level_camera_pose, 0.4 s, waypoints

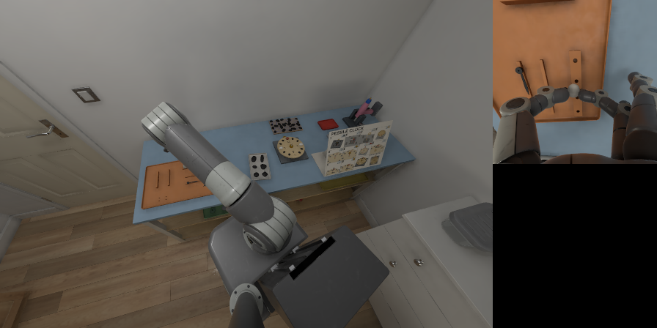R -364 870 593, 0 100 0, -12 0 99, 14, tips 0 -21 158, 30 100 174, 0 16 160, -30 100 174. Base. Head -34 57. Camera 940, 0 83 55, 100 0 0
R409717398500600500488500599014t500500500i500500500m500500500r500500500 B500500500 E500500

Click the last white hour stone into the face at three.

R432710401500600500522500598000t500506497i500496502m500492495r500496502 E501500
